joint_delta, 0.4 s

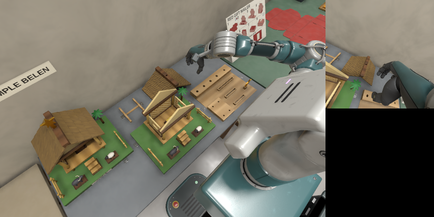R joints 80 82 -68 131 63 -81 62, 459 -288 303, 3 0 -100, 97 -23 3, 48, tips 14 15 124, 24 78 126, 6 78 125, -10 40 66, -22 39 60. Torso joints 746. Base. Camera 123 193 897, 39 -33 -86, -67 -74 -2

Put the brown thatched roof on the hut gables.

R463496486422552644286499t500500500i500500500m500500500r500500500l500500500 B500500500
